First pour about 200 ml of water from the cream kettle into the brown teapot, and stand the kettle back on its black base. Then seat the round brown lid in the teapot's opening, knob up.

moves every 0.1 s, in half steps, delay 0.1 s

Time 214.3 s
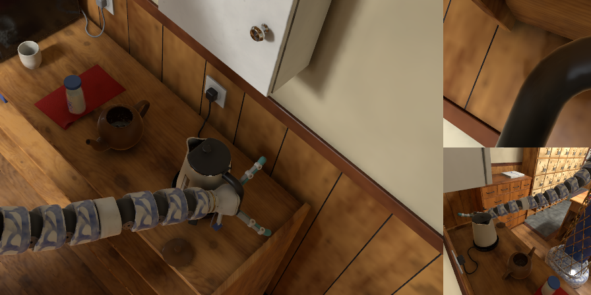C557 R564838426589533531469492595142t500391627i602558622m395560618e440800381

Ri504504488m498501493
Ri504504488m498501493
Ri504504488m498501493
R496498501i504504488m498501493
Ri504504488m498501493
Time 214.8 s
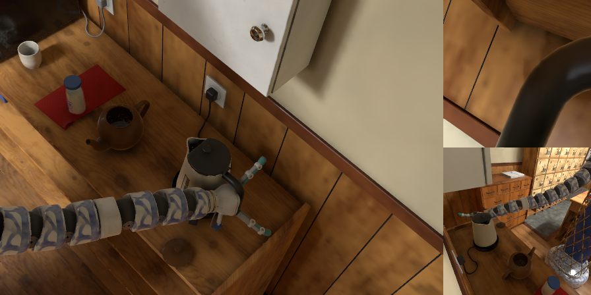C557 R564838425589533531469493595142t500391627i602559622m395560618e440800381

Ri504504488m498501493
Ri504504488m498501493
Ri504504488m498501493
Ri504504488m498501493
Ri504504488m498501493
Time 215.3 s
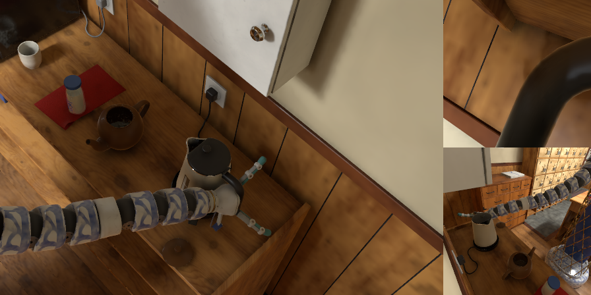C557 R564838426589533531469493595142t500391627i602559622m395560618e440800381

Ri504504488m498501493
Ri504504488m498501493
Ri504504488m498501493
Ri504504488m498501493
Ri504504488m498501493
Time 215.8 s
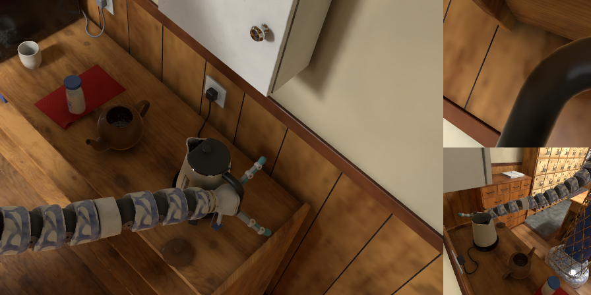C557 R564838426589533531469493595142t500391627i602559622m395560618e440800381

Ri504504488m498501493
Ri504504488m498501493
Ri504504488m498501493
Ri496498504m507496508
Rt500502502i494497507m508495510
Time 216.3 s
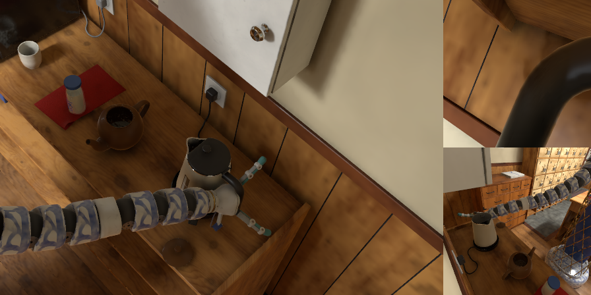C557 R564838426589533531469493595142t500391627i602558622m396560620e440800381

Rt500510509i485492514m516491517
Rt500519515i482490516m517490515
R500498500503502503500t500524516i477487516m522488515
Ri483490509m516491509
Ri490494504
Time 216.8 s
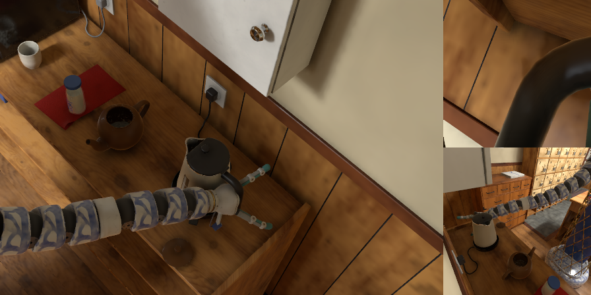C557 R563838426589534532469492595142t500414645i574543646m425543646e439800381

Ri497498501m505497501
Rt500501501
hold
hold
hold
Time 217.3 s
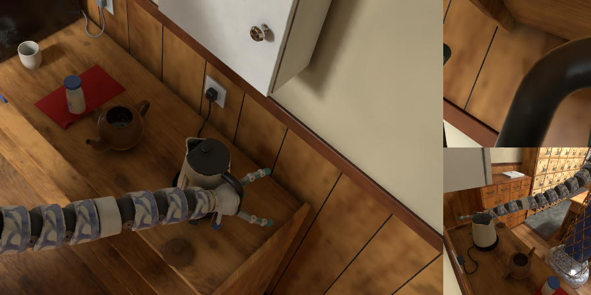C557 R564838426589534531470492595142t500418647i571541647m430540647e440799381

hold
Re505508493
hold
Rm499501500
R499496499e506510492
